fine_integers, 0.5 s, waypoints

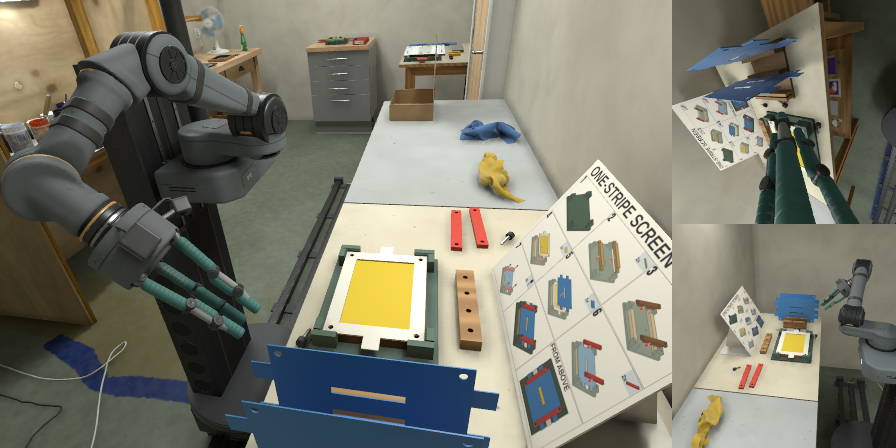R 332 -470 178, 71 5 -70, -60 -47 -65, 30. Base. Camera 579 -840 572, -22 83 -52, 97 21 -7
33167,-46989,17781,-22002,12890,-8781,2986,0,0,0

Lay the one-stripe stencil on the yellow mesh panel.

33252,-46986,17737,-22006,12896,-8778,2986,4,-10178,18
